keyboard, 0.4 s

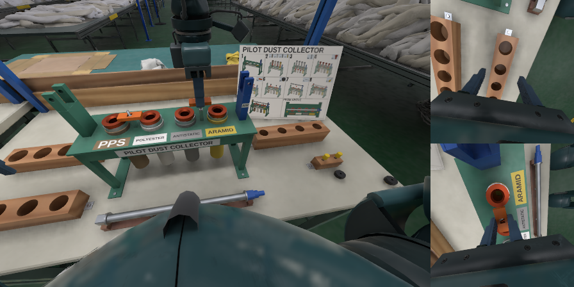R -39 189 316, 0 100 0, 16 0 -99, 23. L -472 286 132, 0 100 1, 16 1 -99, 70. Base. Head -10 48. Camera 450, 0 75 67, 100 0 0

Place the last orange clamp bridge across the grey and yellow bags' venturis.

R> f20 x5
